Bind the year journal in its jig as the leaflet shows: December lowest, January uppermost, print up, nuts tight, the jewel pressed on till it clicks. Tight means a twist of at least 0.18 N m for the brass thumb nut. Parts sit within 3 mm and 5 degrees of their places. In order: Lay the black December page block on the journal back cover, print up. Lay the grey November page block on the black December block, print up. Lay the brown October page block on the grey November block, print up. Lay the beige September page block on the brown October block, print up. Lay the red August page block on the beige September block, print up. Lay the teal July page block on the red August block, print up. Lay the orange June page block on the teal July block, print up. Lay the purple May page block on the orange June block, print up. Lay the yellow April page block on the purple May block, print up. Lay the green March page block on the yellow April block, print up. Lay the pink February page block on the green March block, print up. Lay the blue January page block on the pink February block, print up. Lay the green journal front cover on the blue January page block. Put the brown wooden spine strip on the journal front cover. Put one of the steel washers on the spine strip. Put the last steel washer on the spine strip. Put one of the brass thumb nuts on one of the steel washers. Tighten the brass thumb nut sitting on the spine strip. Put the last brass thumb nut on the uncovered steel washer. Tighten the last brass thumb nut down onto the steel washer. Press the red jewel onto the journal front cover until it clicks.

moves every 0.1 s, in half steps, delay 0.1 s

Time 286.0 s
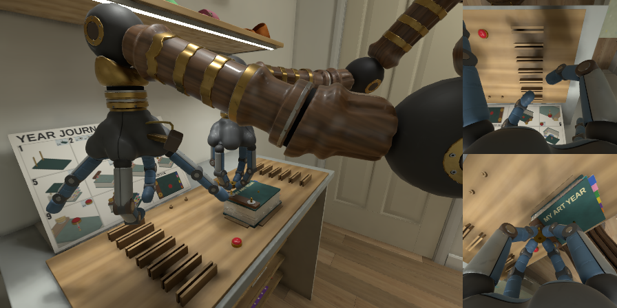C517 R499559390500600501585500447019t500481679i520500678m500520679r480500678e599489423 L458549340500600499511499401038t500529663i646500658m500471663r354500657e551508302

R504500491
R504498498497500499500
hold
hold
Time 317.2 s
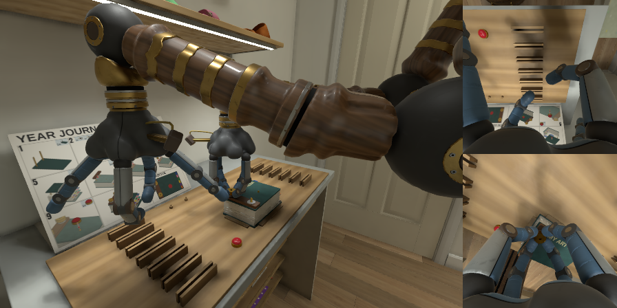C517 R499565391500600500582500558018t500481678i519500679m500519678r481500679e603502386 L458549340500600499511499401038t500529663i646500658m500471663r354500657e551508302

R502498499502538499500
R503498501501510502500
hold
hold
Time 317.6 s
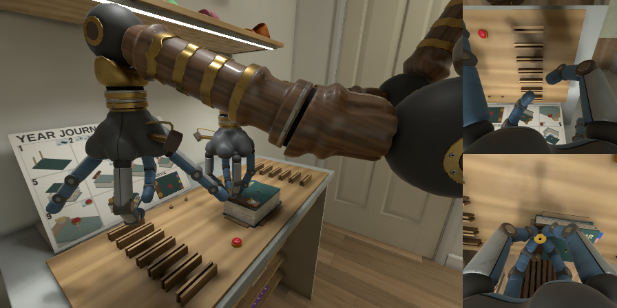C517 R499565391501600500597499525018t500481678i519500679m500520678r481500679e602502384 L458549340500600499511499401038t500529663i646500658m500471663r354500657e551508302

R502498499500496500500t500506497i490501495m499491495r510499495
R502498499500494500500t500501500i499500500m500499500r501500500
R503498501500490500500t500499500i501500500m500501500r499500500
R503498501500478500500t500498500i501500500m500501500r499500500
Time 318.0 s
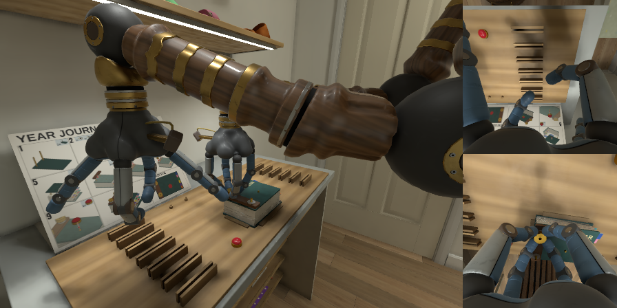C517 R499565391500600500596500528020t500481679i520500679m500521679r481500679e602502384 L458549340500600499511499401038t500529663i646500658m500471663r354500657e551508302

R503500501500448500500t500498499i502500499m500501499r498500499
R503498501500418500500t500498499i502500499m500502499r498500499
R503498501498406501500t500497499i503499499m501503499r496501499
R503498501498404501500t500498500m501503500e498496522
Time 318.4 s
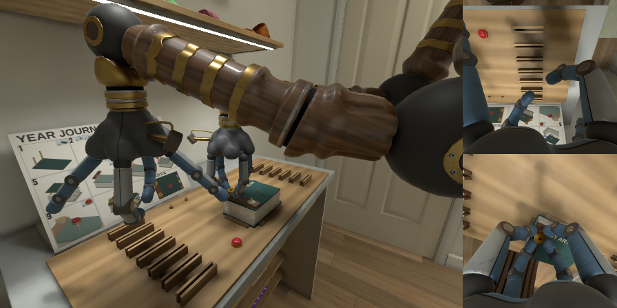C517 R499565391501600500579499561025t500478678i523500679m500523679r478499679e602502386 L458549340500600499511499401038t500529663i646500658m500471663r354500657e551508302

R503498501500402500500m500502500r497500500
R503498501500402500500t500499501i501500501
R504498498498402501500
R503498501498402501500
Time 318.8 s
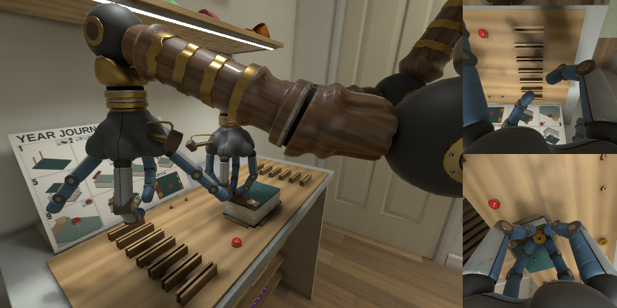C517 R498565391500600500517500599030t500476678i525500678m500525678r475500678e603502389 L458549340500600499511499401038t500529663i646500658m500471663r354500657e551508302

R503498501500404500500m500500501
R503498501500404500500
R503498501500402500500
R502498499500402500500e494494526
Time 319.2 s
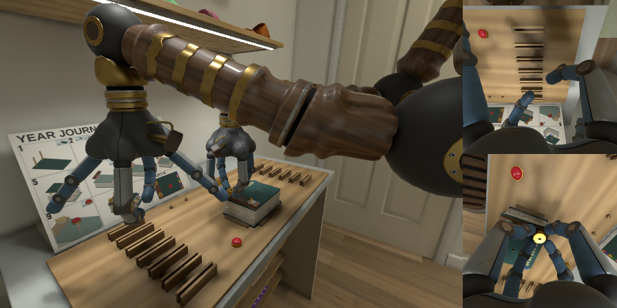C517 R499565391500600500445500584031t500475679i525500679m500526679r474500679e603501392 L458549340500600499511499401038t500529663i646500658m500471663r354500657e551508302

R502498499499402498500
R504498503499402498500
R504498500500400500500
R503498501498398501500
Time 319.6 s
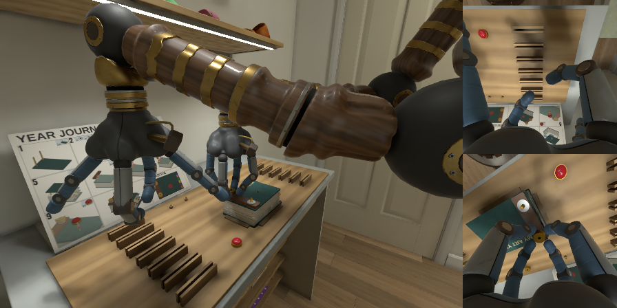C517 R499565391501600500403501523031t500475679i525500679m500525679r474500679e602500397 L458549340500600499511499401038t500529663i646500658m500471663r354500657e551508302

R502498499498398501500
R503498501500398500500
R503498501500398500500
R503498501500400500500e489484535
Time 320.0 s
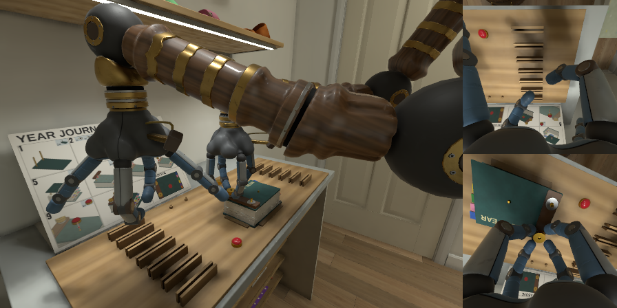C517 R499565391500600500415500448031t500475679i525500679m500525679r474500679e603499401 L458549340500600499511499401038t500529663i646500658m500471663r354500657e551508302

R502498499500398500500
R503498501500398500500
R504498500499398498500
R504498500499398498500
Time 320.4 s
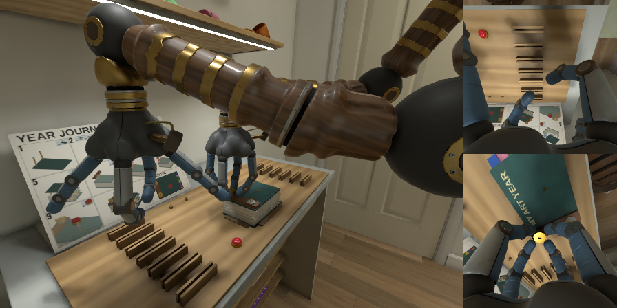C517 R498565391500600500476500403031t500475679i525500679m500525679r474500679e602497408 L458549340500600499511499401038t500529663i646500658m500471663r354500657e551508302

R503498501498396501500
R502498499498394501500
R503496501500394500500
R503498501500410500500
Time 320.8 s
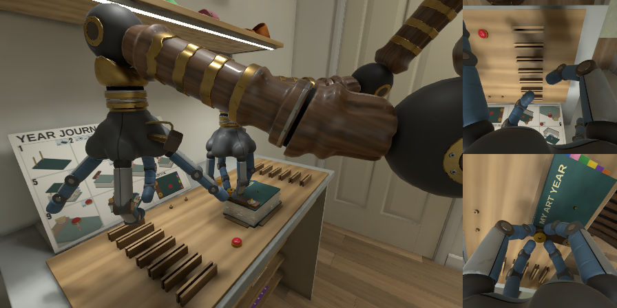C517 R499565391500600500553500415031t500475679i525500679m500525679r474500679e600493416 L458549340500600499511499401038t500529663i646500658m500471663r354500657e551508302

R503498501497452499500
hold
R504498498500500500500
R502498499
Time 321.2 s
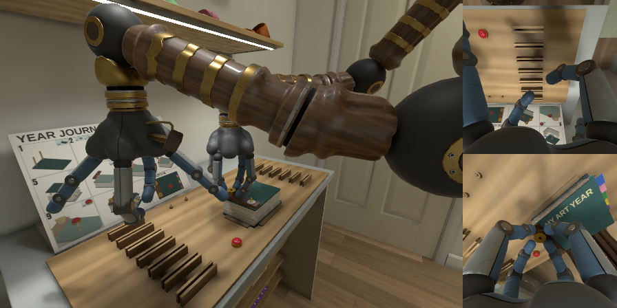C517 R499565391501600500583499444031t500475679i525500679m500525679r474500679e599490420 L458549340500600499511499401038t500529663i646500658m500471663r354500657e551508302

hold
R503498501t500504500i495500500m500495500r504500500
Rt500505500i494500500m500494500
R503498501500502500500t500505500i494500499m500494499r505500500
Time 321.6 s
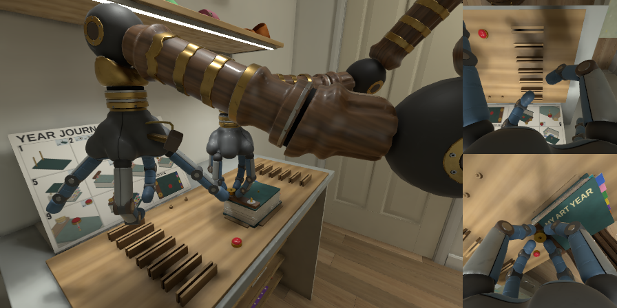C517 R499565391501600500583500444029t500476679i524500679m500525679r475500679e598490420 L458549340500600499511499401038t500529663i646500658m500471663r354500657e551508302

Rt500505500i494500499m500494499r505500500
R502500499498502501500t500500499i499500499m500499499r505500500
R502500499498504501500t500502499i498500499m500498499r501500500
R504500500500504500500t500506497i491500496m500492496r506500497
